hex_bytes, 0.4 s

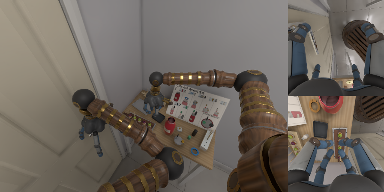R 66 628 509, -1 100 0, -97 -1 -25, 30, tips 0 -25 178, 25 0 179, 0 25 179, -25 0 179. L -241 590 313, 0 100 0, 98 0 19, 195, tips 0 110 179, 110 0 179, 0 -110 179, -110 0 179. Base. Camera 811, 0 68 73, 100 0 0

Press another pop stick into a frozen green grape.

AA54127477F27E481BD7D800800800800800800800800800800800800800804800800800800000800800800800800800800800800800800800800800800
